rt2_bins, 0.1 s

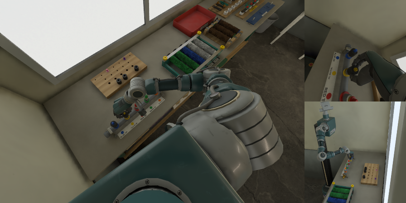R 361 -29 112, 1 0 -100, 20 98 0, 24, tips 14 26 124, 23 67 125, 6 65 125, -10 43 56, -22 42 50. Base. Head -34 66. Camera 102 -37 753, 33 -23 -91, -57 -82 0

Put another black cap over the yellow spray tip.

0 128 128 128 129 127 101 229 128 128 128 128 128 128 128 128 128 128 128 128 128 128 128 128 128 128 128 128
